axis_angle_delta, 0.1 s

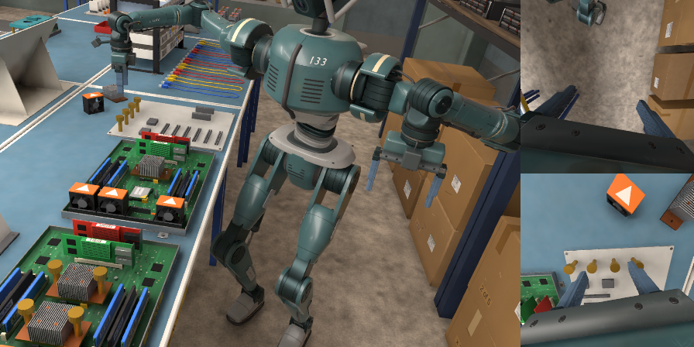R 224 -596 123, 0 0 -100, -77 -64 0, 72. L 351 408 219, 0 0 -100, -26 97 0, 110. Base. Camera 1182 567 679, -74 -44 -50, -57 81 12

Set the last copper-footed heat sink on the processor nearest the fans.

right position: -3.2 -5.5 -0.6; rotation: -0.01 0.01 -1.00 12.3
left position: 0.0 0.0 0.0
base: 0.0 0.0 0.0
